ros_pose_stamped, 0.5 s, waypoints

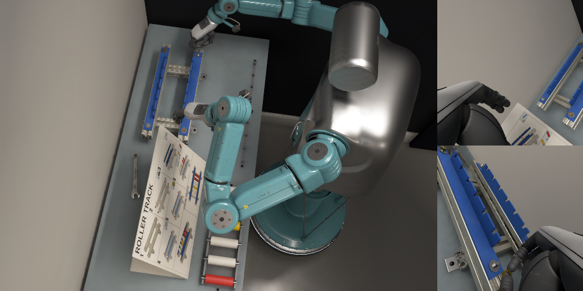R 599 -199 888, 0 0 -100, 73 69 0, 2, tips 18 34 106, 18 58 108, 6 44 64. L 420 236 1142, 0 0 -100, -100 0 0, 96, tips 15 12 123, 21 -106 124, 4 -106 125. Base. Camera 167 811 2365, 13 -40 -91, -92 -39 4
right_pose: {position: {x: 0.5986, y: -0.1993, z: 0.8885}, orientation: {x: -0.395, y: -0.919, z: 0.000, w: 0.001}}
right_gripper: {position: 0.0020}
right_thumb: {thumb_x: 0.0178, thumb_y: 0.0339, thumb_z: 0.1062}
right_index: {index_x: 0.0183, index_y: 0.0577, index_z: 0.1079}
right_middle: {middle_x: 0.0063, middle_y: 0.0441, middle_z: 0.0635}
left_pose: {position: {x: 0.4196, y: 0.2364, z: 1.1420}, orientation: {x: 0.707, y: -0.707, z: 0.000, w: 0.000}}
left_gripper: {position: 0.0960}
left_thumb: {thumb_x: 0.0152, thumb_y: 0.0120, thumb_z: 0.1231}
left_index: {index_x: 0.0212, index_y: -0.1057, index_z: 0.1242}
left_middle: {middle_x: 0.0041, middle_y: -0.1062, middle_z: 0.1253}
base: {forward: 0.0000, left: 0.0000, turn_left: 0.000}

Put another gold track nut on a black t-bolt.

right_pose: {position: {x: 0.6032, y: -0.1829, z: 0.8870}, orientation: {x: -0.380, y: -0.925, z: -0.001, w: 0.001}}
right_gripper: {position: 0.0000}
right_thumb: {thumb_x: 0.0182, thumb_y: 0.0385, thumb_z: 0.1038}
right_index: {index_x: 0.0190, index_y: 0.0529, index_z: 0.1052}
right_middle: {middle_x: 0.0063, middle_y: 0.0437, middle_z: 0.0637}
left_pose: {position: {x: 0.4192, y: 0.2359, z: 1.1422}, orientation: {x: 0.707, y: -0.707, z: 0.000, w: 0.000}}
base: {forward: 0.0001, left: 0.0003, turn_left: 0.000}
